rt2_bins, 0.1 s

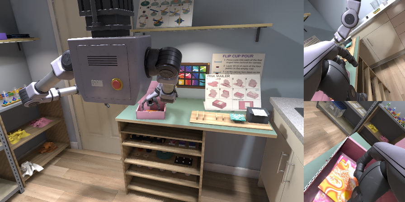R 558 27 883, 0 0 -100, -20 98 0, 71, tips 15 -15 122, 20 32 78, 5 112 125, -11 40 66, -27 38 59. L 290 195 1014, 7 -33 -94, -20 92 -34, 40, tips 15 -9 124, 24 -84 126, 5 -44 74, -11 -40 66, -27 -37 60. Base. Camera -701 -383 1448, 89 29 -36, 29 -96 -4

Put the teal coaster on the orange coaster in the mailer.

0 126 124 139 128 129 125 60 128 128 128 128 128 128 128 128 128 128 128 128 128 128 128 128 128 128 128 128 128 150 128 128 128 128 128 128 128 128 128 128 128 128 128 128 128 128 128 128
